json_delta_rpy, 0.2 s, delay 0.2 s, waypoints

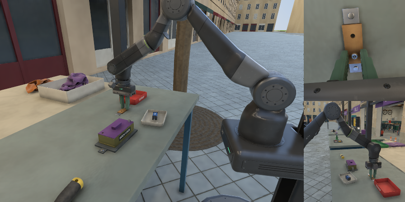R 651 -180 18, 0 0 -100, 97 -26 0, 20. Base. Camera 364 643 404, 16 -91 -38, -99 -17 0

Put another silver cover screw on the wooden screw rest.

{"arm": {"position": {"x": -2.9, "y": 6.1, "z": 17.8}, "rotation": {"roll": 0.0, "pitch": -0.2, "yaw": -0.5}, "grip": 0.21}, "base": {"forward": 0.3, "left": 0.4, "turn_left": 0.0}}
